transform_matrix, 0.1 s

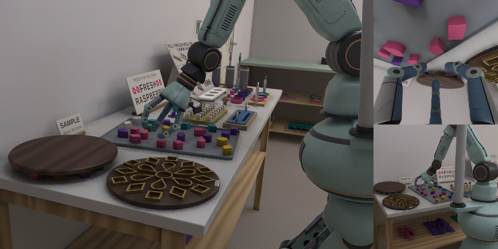R 455 254 66, 40 38 -83, -46 87 18, 43, tips 0 -29 146, 25 15 146, -25 15 146. Base. Camera -58 1112 365, 41 -87 -27, -89 -44 5
matrix: -0.791 -0.463 0.400 0.455 -0.315 0.869 0.383 0.254 -0.525 0.177 -0.833 0.066; gripper: 0.043; thumb: 0.000 -0.029 0.146; index: 0.025 0.015 0.146; middle: -0.025 0.015 0.146
base: 0.000 0.000 0.000

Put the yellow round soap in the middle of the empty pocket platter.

matrix: -0.853 -0.373 0.364 0.422 -0.287 0.919 0.270 0.224 -0.435 0.125 -0.891 0.070; gripper: 0.037; thumb: 0.000 -0.027 0.146; index: 0.022 0.013 0.146; middle: -0.021 0.013 0.145
